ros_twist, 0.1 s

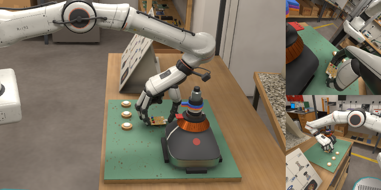R 641 -177 42, -1 1 -100, -98 20 2, 62, tips 21 24 176, 33 108 177, 9 108 178, -14 57 90, -30 56 81. Base. Camera 173 -1197 720, 33 82 -46, 93 -35 3

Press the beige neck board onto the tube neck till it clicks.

twist: {linear: {x: 0.000, y: 0.000, z: 0.000}, angular: {x: 0.00, y: 0.00, z: 0.00}}
gripper: {position: 0.047}
thumb: {thumb_x: -0.001, thumb_y: -0.009, thumb_z: 0.006}
index: {index_x: 0.000, index_y: 0.000, index_z: 0.000}
middle: {middle_x: 0.000, middle_y: 0.000, middle_z: 0.000}
ring: {ring_x: 0.001, ring_y: -0.002, ring_z: -0.013}
little: {little_x: 0.000, little_y: 0.000, little_z: 0.000}
cmd_vel: {linear: {x: 0.000, y: 0.000}, angular: {z: 0.00}}
